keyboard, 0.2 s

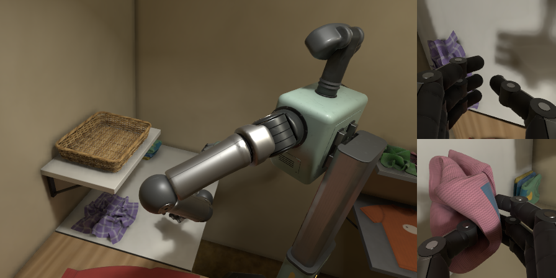R 91 840 1148, -66 71 26, -66 -71 25, 2, tips 0 -8 143, 23 16 147, 0 12 148, -23 16 147. L -45 918 837, -51 77 39, 61 64 -47, 7, tips 0 13 145, 23 -12 147, 0 -12 147, -23 -12 147. Base. Camera 1833, 7 53 84, 99 -13 0

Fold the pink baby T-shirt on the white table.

R> r9 w18 e2 x2
